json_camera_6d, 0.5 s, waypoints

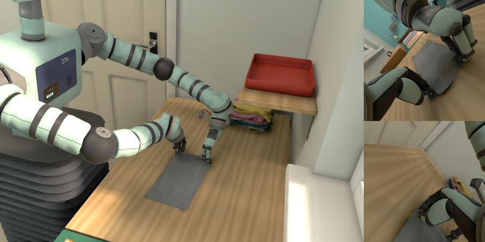R -11 117 1162, 5 86 51, 38 -49 78, 0, tips 13 36 102, 17 48 104, 3 46 104. L 96 138 1133, -2 87 50, 37 -46 81, 0, tips 14 -35 103, 18 -48 104, 4 -49 104. Base. Camera 723, 2 -85 -52
{"right": {"position": [-0.011, 0.117, 1.162], "rotation": [-0.923, -0.158, 0.352, 0.382, -0.491, 0.783], "gripper": 0.000, "thumb": [0.013, 0.036, 0.102], "index": [0.017, 0.048, 0.104], "middle": [0.003, 0.046, 0.104]}, "left": {"position": [0.096, 0.138, 1.133], "rotation": [-0.931, -0.198, 0.308, 0.365, -0.459, 0.810], "gripper": 0.000, "thumb": [0.014, -0.035, 0.103], "index": [0.018, -0.048, 0.104], "middle": [0.004, -0.049, 0.104]}, "base": [0.000, 0.000, 0.000]}

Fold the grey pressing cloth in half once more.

{"right": {"position": [-0.013, 0.101, 1.149], "rotation": [-0.921, -0.158, 0.356, 0.383, -0.526, 0.759], "gripper": 0.000, "thumb": [0.015, 0.048, 0.097], "index": [0.017, 0.038, 0.100], "middle": [0.004, 0.043, 0.103]}, "left": {"position": [0.093, 0.121, 1.120], "rotation": [-0.931, -0.182, 0.318, 0.366, -0.501, 0.785], "gripper": 0.000, "thumb": [0.014, -0.047, 0.097], "index": [0.017, -0.038, 0.101], "middle": [0.004, -0.045, 0.102]}, "base": [0.000, 0.000, 0.000]}
